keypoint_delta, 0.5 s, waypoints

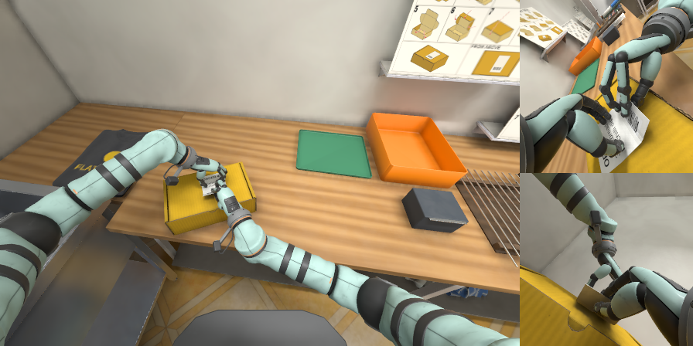R -133 505 369, -53 51 68, -14 -84 52, 2, tips 13 31 104, 18 43 106, 3 47 104. L -147 515 411, 0 100 0, -93 0 -36, 38, tips 13 -14 105, 17 -65 105, 3 -65 106. Base. Head 0 45. Camera 1433, 0 75 66, 100 0 0

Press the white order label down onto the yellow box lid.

R499497500507533480497469521t499478499i500519500m500514502 L499509501506499501498499498t500500500i501500500m500499499 B500500500 E498500
